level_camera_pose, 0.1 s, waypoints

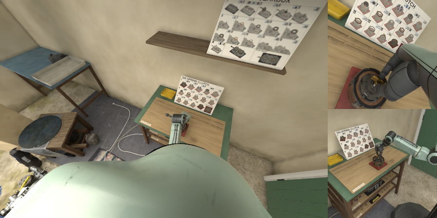R 158 837 465, 0 100 0, 65 -1 76, 6, tips 19 38 148, 21 73 150, 8 53 76, -14 52 67. Base. Camera 966, 0 81 59, 100 0 0
R539709366500600500565499576006t500500500i500500500m500500500r500500500 B500500500

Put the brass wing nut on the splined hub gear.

R539712366500600500566500575000t501509497i501491497 B500501500
